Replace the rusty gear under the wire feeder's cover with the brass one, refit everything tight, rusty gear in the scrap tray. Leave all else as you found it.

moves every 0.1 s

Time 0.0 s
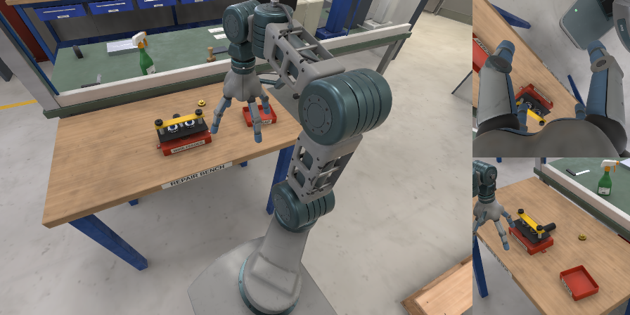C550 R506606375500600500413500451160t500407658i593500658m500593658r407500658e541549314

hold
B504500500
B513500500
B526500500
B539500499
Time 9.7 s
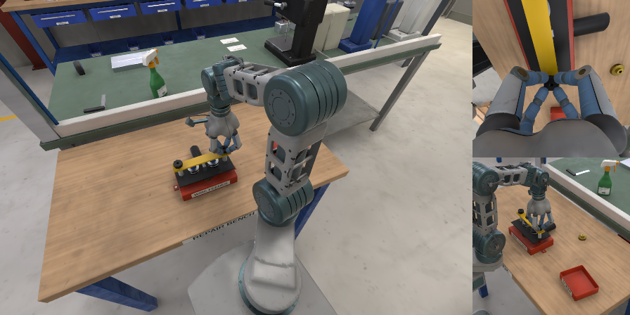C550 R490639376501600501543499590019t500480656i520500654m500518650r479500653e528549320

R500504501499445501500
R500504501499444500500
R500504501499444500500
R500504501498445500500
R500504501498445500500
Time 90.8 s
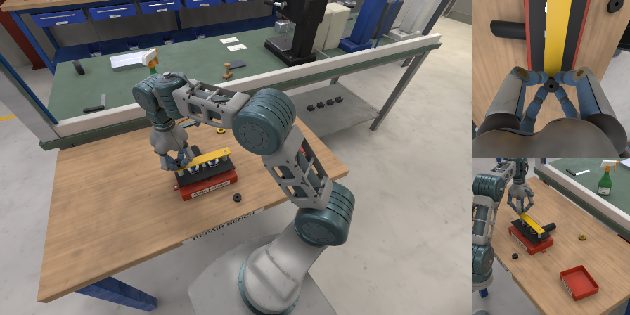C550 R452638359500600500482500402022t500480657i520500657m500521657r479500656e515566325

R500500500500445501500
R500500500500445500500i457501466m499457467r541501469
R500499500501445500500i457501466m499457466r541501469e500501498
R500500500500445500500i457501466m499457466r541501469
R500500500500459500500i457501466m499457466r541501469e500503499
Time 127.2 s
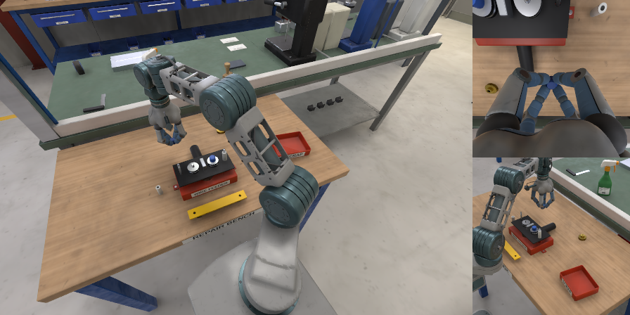C550 R441644390500600500407500536015t500483656i517500657m500517657r484500657e497571346

R496547505t500521487i465500475m501467476r532500477e492517508
R498548502t500524485i461500471m501463472r536500473e494515506
R499542501t500527483i458500467m501460468r539500469e496516505
R501530500t500528481i456500464m501458465r541500466e497512504
R500518500t500522487i465500476m501466476r533500477
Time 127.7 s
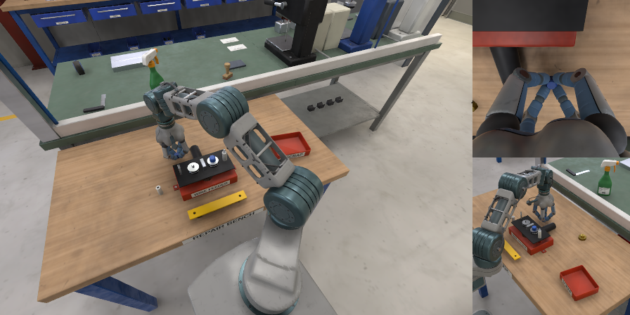C550 R440666392500600500407500536015t500483656i517500657m500517657r484500657e494579349

R500508499t500508497i487500494m500488494r512500494
R500502500t500499500i501500500m500501500r499500500
Rt500497500i503500500m500503500r497500500
Rt500495500i505500500m500505500r495500500
R500500500t500491500i509500499m500508500r491500500
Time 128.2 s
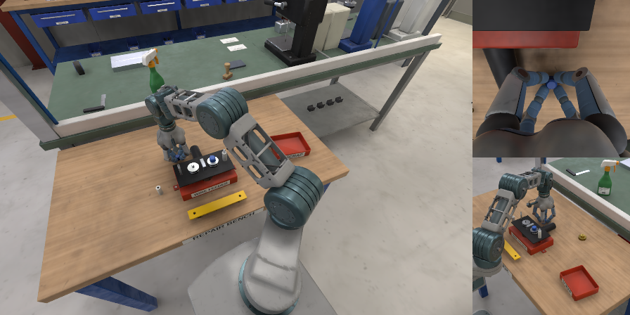C550 R440668392500600500407500536022t500480657i521500658m500520657r480500657e493580349

hold
Rt500496500i505500500r495500500
Ri501500500m500502500
hold
hold
R500488500
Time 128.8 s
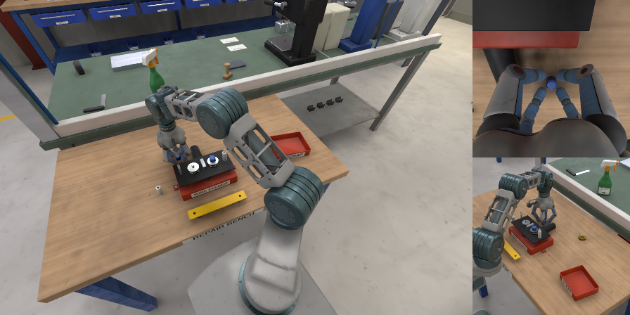C550 R440668392500600500407500536035t500473657i527500657m500527657r473500657e494580349

R500475500t500493500i506500500m500507500r493500500
R500460499t500485500i515500500m500515500r485500500
R501451498
R503449496
R505454494
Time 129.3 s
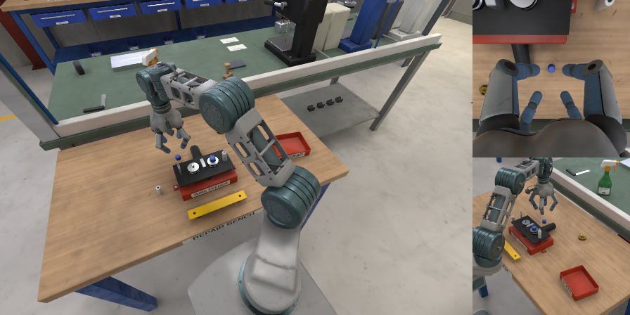C550 R441645391500600501407499536064t500458657i541500657m500541658r459500657e497572346

R507464491
R509474489
R513485484
R518494477e520491485
R525498468
